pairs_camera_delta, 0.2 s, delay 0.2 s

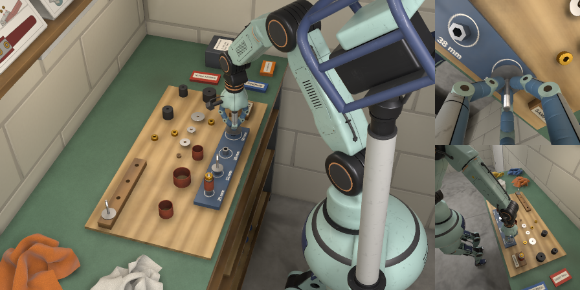R 54 -68 1800, 1 73 69, -2 -69 73, 9, tips 0 -13 146, 11 6 146, -10 6 146. Base. Camera 1268, 0 -72 -69

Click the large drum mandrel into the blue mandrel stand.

position x=+0 y=+0 z=+0 rotation rx=-0.1 ry=+0.0 rz=+0.0 grip=+14 thumb thumb_x=+0 thumb_y=-6 thumb_z=+1 index index_x=+6 index_y=+3 index_z=+0 middle middle_x=-7 middle_y=+4 middle_z=+0 | base forward=+0 left=+0 turn_left=+0.0
